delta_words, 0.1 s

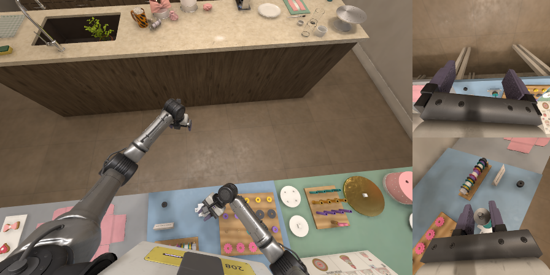R -10 786 -92, -62 55 -55, -66 0 75, 31. L -142 730 353, 0 100 0, 99 0 -15, 94. Base. Camera 1002, 0 93 36, 100 0 0

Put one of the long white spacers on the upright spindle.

R down 45 tipaway 0 close 4 L right 0 B500500500
